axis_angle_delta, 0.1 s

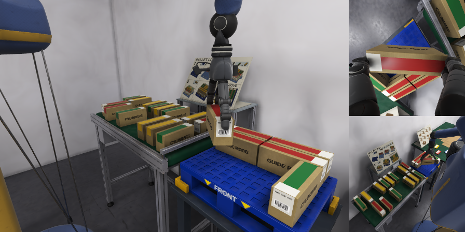R 254 -766 193, 0 1 -100, 93 38 0, 152, tips 0 -99 172, 15 98 173, -15 98 173. Base. Camera -343 -879 372, 87 39 -30, 41 -91 -2

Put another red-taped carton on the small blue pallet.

position: -3.5 -5.5 0.0; rotation: -0.02 -0.01 -1.00 17.5; thumb: 0.0 3.2 1.0; index: 0.0 -2.6 0.9; middle: 0.0 -2.6 0.9
base: 0.0 0.0 0.0
